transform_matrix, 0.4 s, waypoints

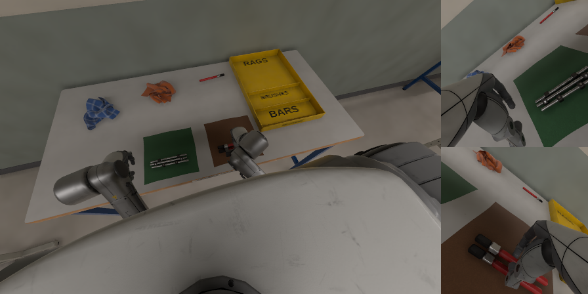R 398 -188 821, 0 0 -100, 100 -8 0, 2, tips 18 39 122, 19 65 123, 7 49 68, -11 46 60. L 395 260 888, 0 0 -100, -100 7 0, 14, tips 16 -29 123, 18 -72 124, 7 -47 80, -11 -43 71. Base. Camera 111 -19 1463, 42 -14 -90, -31 -95 0
right matrix: 0.082 0.997 0.004 0.398 0.997 -0.082 -0.002 -0.188 -0.001 0.004 -1.000 0.821; gripper: 0.002; thumb: 0.018 0.039 0.122; index: 0.019 0.065 0.123; middle: 0.007 0.049 0.068; ring: -0.011 0.046 0.060
left matrix: -0.074 -0.997 0.001 0.395 -0.997 0.074 -0.001 0.260 0.001 -0.001 -1.000 0.888; gripper: 0.014; thumb: 0.016 -0.029 0.123; index: 0.018 -0.072 0.124; middle: 0.007 -0.047 0.080; ring: -0.011 -0.043 0.071
base: 0.000 0.000 0.000

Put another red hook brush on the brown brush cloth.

right matrix: 0.073 0.997 -0.002 0.398 0.997 -0.073 0.001 -0.188 0.001 -0.002 -1.000 0.817; gripper: 0.000; thumb: 0.018 0.045 0.120; index: 0.019 0.060 0.122; ring: -0.011 0.046 0.061
left matrix: -0.076 -0.997 -0.001 0.394 -0.997 0.076 0.000 0.259 0.000 0.001 -1.000 0.887; thumb: 0.016 -0.030 0.123; index: 0.017 -0.072 0.123; middle: 0.007 -0.047 0.079
